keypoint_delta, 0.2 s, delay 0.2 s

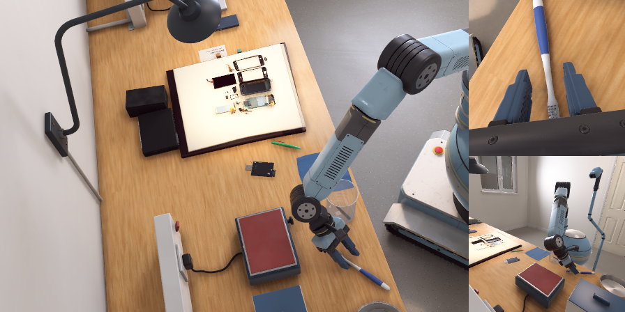R 135 1472 607, 50 75 -42, -65 1 -76, 40. Camera 2251, -11 83 55, 99 13 0

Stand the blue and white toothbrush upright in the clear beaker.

R501513498493500492507499507
